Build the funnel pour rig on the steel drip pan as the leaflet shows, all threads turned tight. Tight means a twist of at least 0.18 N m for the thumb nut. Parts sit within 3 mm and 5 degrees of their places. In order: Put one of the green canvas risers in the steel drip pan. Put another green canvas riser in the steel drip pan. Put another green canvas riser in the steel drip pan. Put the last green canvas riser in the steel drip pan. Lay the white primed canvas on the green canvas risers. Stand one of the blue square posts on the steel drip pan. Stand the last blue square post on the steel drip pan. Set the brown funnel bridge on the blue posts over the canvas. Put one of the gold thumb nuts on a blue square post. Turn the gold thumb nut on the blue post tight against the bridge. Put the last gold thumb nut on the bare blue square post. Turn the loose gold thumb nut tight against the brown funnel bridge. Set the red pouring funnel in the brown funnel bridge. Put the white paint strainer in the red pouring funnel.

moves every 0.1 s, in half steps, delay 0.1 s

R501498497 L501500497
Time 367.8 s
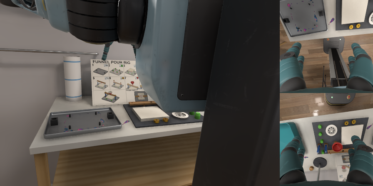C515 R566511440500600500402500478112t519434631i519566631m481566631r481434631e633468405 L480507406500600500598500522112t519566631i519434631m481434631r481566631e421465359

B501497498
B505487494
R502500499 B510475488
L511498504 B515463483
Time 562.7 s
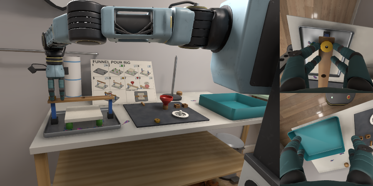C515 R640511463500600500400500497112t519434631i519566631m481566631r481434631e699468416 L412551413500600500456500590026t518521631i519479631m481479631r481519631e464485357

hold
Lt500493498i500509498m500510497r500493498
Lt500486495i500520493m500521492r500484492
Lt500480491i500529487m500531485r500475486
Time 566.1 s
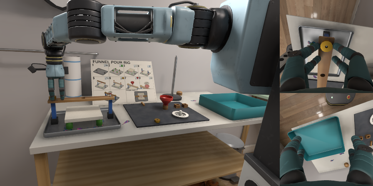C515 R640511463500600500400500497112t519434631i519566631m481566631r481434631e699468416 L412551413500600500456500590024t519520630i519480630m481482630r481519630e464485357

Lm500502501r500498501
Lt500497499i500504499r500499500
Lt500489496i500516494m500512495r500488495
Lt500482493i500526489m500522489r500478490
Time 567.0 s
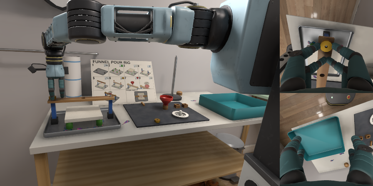C515 R640511463500600500400500497112t519434631i519566631m481566631r481434631e699468416 L412551413500600500456500590021t519518630i519481631m481495626r481506626e464485357

L504496494500520500500
L505496491500540500500e502506495
L505496491501552502500e502508490
L505496491501554502500
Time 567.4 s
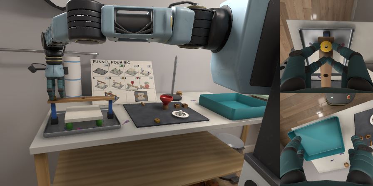C515 R640511463500600500400500497112t519434631i519566631m481566631r481434631e699468416 L412551412500600500474500596021t519518630i519481631m481495626r481506627e464485356

L506498493500538500500t499487496i500522492m500508497r500492497
L504498494
L503498497500506500500t499486495i500523490m500509495r500491495
Lt499484494i500525488m500512493r500488493
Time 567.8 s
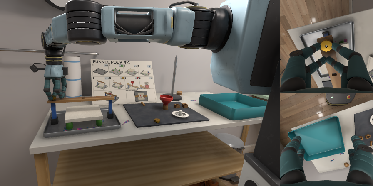C515 R640511463500600500400500497112t519434631i519566631m481566631r481434631e699468416 L413550411500600500490500600020t519518630i519481631m481495627r481506627e464486355

Lt500482492i500528486m500515491r500485491
L501498497500502500500t500479490i500533482m500519488r500481488
L502498495500512500500t500475488i500537478m500524484r500476484
L502496495500522500500i500538477m500524483r500476483
L501496493501528502500t499475488i500538476
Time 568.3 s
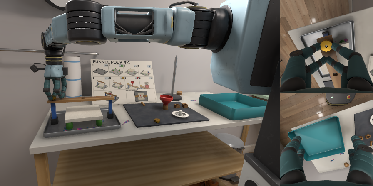C515 R640511463500600500400500497112t519434631i519566631m481566631r481434631e699468416 L413551411500600500496500600019t519517630i519482631m481496627r481506627e464486355

L501496493501528502500
L502496495500520500500
hold
L504498498500504500500
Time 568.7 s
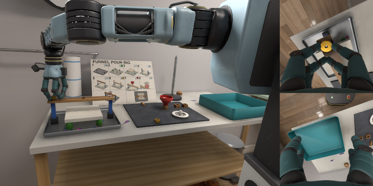C515 R640511463500600500400500497112t519434631i519566631m481566631r481434631e699468416 L412550410500600500509500600019t519517630i519482631m481496627r481506627e464485355

hold
hold
hold
L502496495500514500500t499472485i500542471m500528478r500472478
L501496493500528500500t499471484i500543470m500529477r500471477
